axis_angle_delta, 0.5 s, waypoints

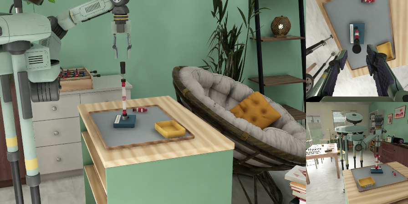R 594 11 334, 0 0 -100, 82 -57 0, 44. Base. Camera -270 -1560 615, 52 81 -27, 83 -55 -2

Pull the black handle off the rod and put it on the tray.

position: 0.0 0.1 -5.6; rotation: -0.81 -0.58 0.05 0.1
base: 0.0 0.0 0.0
